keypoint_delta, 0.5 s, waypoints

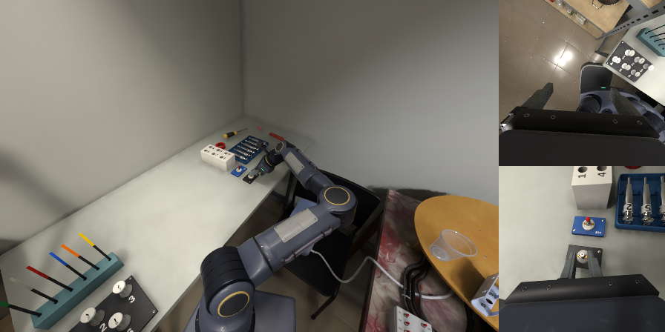R 17 594 627, -60 77 21, 39 6 92, 20. L -439 241 -253, 0 100 0, 17 0 99, 110. Base. Head -80 41. Camera 1487, 0 66 75, 100 0 0

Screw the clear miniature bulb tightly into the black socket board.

R437469525622556454603551459 L500500500499500500499500500 B500500500
